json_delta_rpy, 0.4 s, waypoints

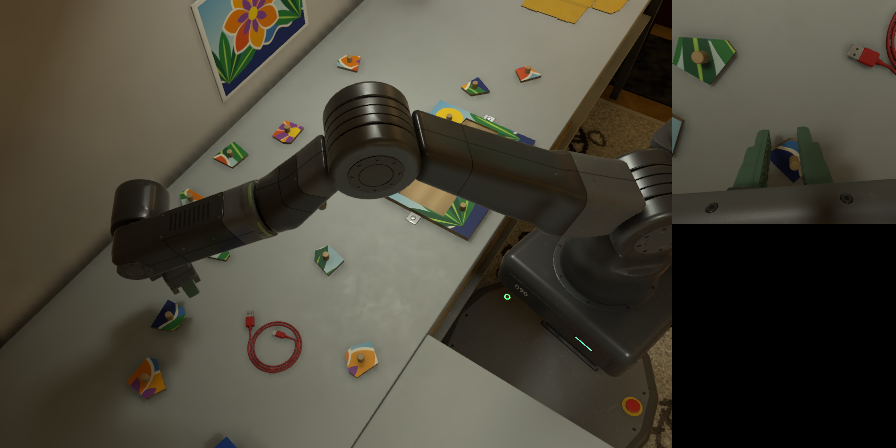R 611 -452 67, -1 0 -100, 13 99 0, 24. Base. Camera 653 114 937, -30 -47 -83, -77 63 -8

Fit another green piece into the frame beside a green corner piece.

{"arm": {"position": {"x": 57.7, "y": -1.0, "z": -14.9}, "rotation": {"roll": -0.1, "pitch": -0.5, "yaw": -7.3}}, "base": {"forward": -0.1, "left": 0.1, "turn_left": 0.0}}
